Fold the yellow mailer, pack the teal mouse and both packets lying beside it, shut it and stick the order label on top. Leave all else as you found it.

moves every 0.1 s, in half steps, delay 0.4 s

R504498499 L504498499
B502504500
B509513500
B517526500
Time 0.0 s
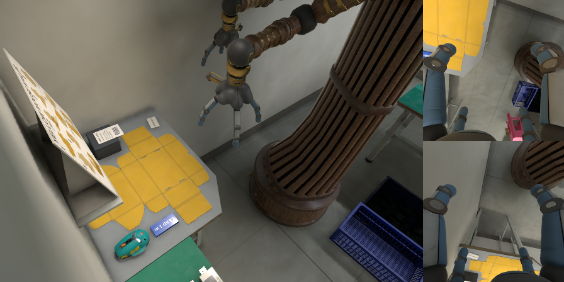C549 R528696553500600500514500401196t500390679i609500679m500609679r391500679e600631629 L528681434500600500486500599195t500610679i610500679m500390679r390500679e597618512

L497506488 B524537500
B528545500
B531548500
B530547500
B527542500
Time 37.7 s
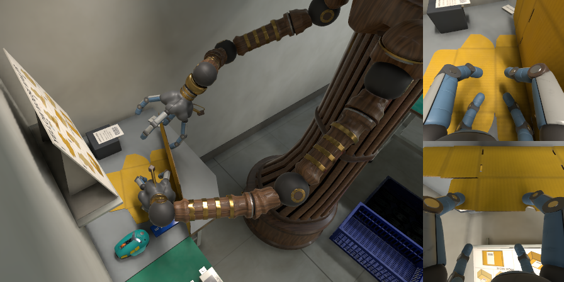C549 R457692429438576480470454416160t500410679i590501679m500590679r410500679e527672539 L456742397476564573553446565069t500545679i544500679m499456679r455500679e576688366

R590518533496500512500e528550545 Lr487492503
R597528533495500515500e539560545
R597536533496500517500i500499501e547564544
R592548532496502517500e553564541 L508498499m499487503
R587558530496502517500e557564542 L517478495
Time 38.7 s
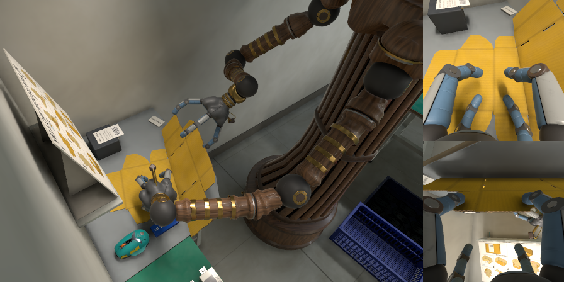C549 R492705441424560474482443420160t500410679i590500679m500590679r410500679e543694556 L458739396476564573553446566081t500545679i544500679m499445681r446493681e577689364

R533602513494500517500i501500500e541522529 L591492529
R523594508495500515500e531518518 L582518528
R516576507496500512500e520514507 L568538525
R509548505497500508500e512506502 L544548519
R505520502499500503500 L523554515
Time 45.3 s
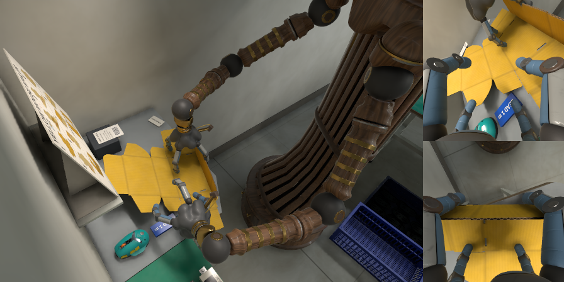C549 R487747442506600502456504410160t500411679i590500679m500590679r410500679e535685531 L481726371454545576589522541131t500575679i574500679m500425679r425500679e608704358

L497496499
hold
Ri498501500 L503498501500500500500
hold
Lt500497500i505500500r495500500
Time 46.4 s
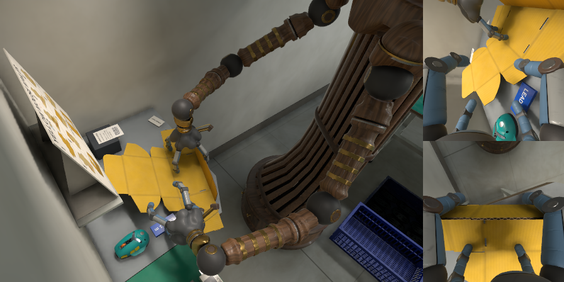C549 R487747442506600502456505410160t500411679i589500679m500590678r410500679e535685531 L477726368452539579585541532109t500563679i585500679m500434679r415500679e605703358

Ri499501501m500499501 Li507500500
Rr500499501 Li506500500
Ri500501501 Li505500500
hold
hold
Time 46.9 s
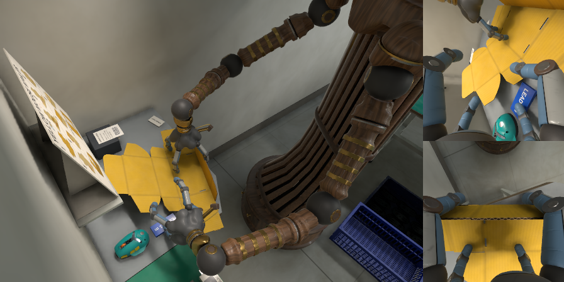C549 R487747442507600502456505410160t500411679i589500679m500590678r410500678e535685531 L477726368452539579585541532100t500560679i596500679m500440679r409500679e605703358

Ri498501500 L495500526509502505500
L488500552515504511500
L484504575514504509500
L484506584509504505500e489516528
L485506588505506502500e488512524
L491504585501508504500e488510524
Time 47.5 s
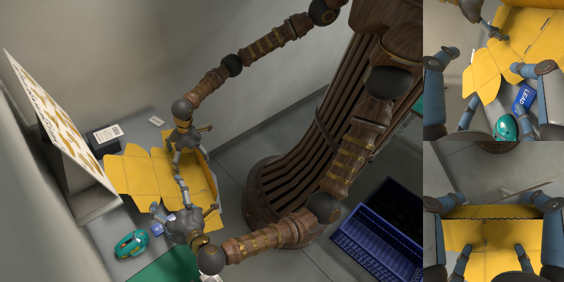C549 R487747442506600502456505410160t500411679i590500679m500590679r410500679e535685531 L476726371452534581585542533100t500560679i602500679m500440679r408500679e604704361

L508498564494510513500
Ri498500500 L526490539489512521500r499500500
R501506504 L537488524487514527500
Rm499500499 L540488519486516529500r500501500
L539492517485518527500r502502500
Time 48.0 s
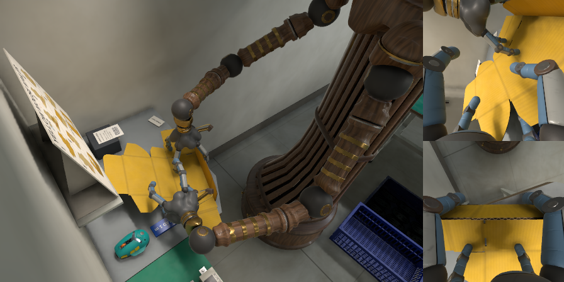C549 R487747442506600502456505410160t500411679i590500679m500590679r410500679e535685531 L472727393455527585584545530100t500560679i602500679m500440679r408500679e603709368

Ri500501500 L538498515484518526500r503502500
Rm500501500r501500500 L539502511482518526500r504501500
L540504510482518526500r504500500
L540510508482518524500r504498501
Rm501500501r501499501 L538514509479518523500r503497501
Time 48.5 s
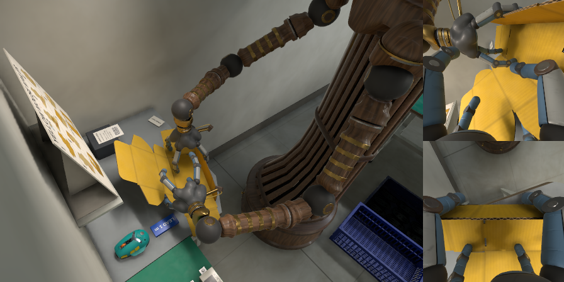C549 R487747442506600502456505410159t500411679i589500679m499589678r410500679e535685530 L482725398460529587572568510100t500560679i602500679m500440679r407501679e609713371

L536516509478518521500e510500494
L530518512478518520500r502499502
L516520518475518518500r503502502
Rm501501500 L501522525472516517500r504504502
Ri500501501 L497522525475512514500r505506501
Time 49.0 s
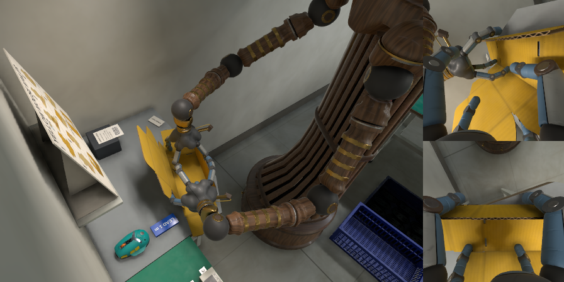C549 R487747442507600502456505411160t500411679i589500679m500590679r410500679e535685530 L492728400466535587555583488100t500560679i602500679m500440679r408499679e614716373

L498522518480508510500r506506500
L500524511487504505500r504503499
L500524506r502499499
Ri498502500 L501518504r500496498
Rr501499500 Lt500506501r498495499
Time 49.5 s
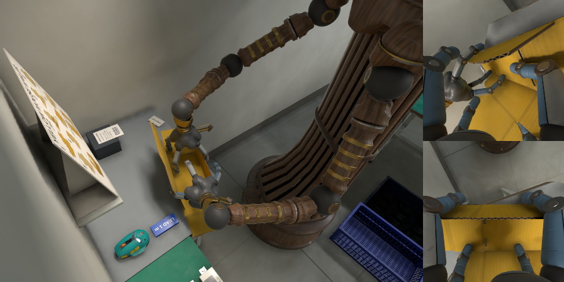C549 R487747442506600502456505411159t500411679i590500679m500589679r410500679e535685530 L495735404471550582535585460100t500560679i602500679m500440679r408502680e615716373

Lt500512501r496495500
Lt500517502r497498502
Lt500522502r501503503
L500508504504500499500t500527502i489500502r517505502
Ri498500500m500501499 Lt500530502r518506502
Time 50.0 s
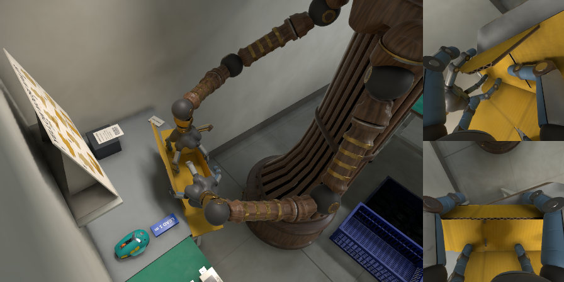C549 R487747442506600502456505410160t500411679i590500679m500590679r410500679e535684530 L495738405471554579533583455093t500553678i602500679m500440679r408497677e615717374

Lt500532502i489500502
Rr502498500 L501512504i492500500r508502501
Rm500499500 Li494500500
Li495500500
Ri499500501 Li495500499
